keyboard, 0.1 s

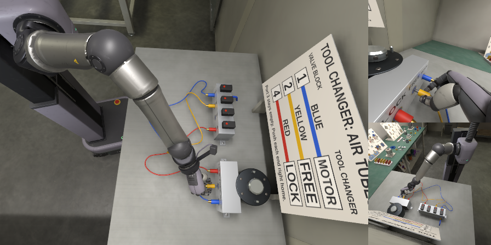R 122 655 18, 59 81 -4, -7 0 -100, 1, tips 13 29 104, 14 50 105, 6 37 55, -8 29 54. Base. Camera 705, 5 93 35, 100 -5 0

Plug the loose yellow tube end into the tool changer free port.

> a6 f1 q1 thumb -1 -4 1 index -1 4 1 ring 0 1 -1 B 0 0 0.1
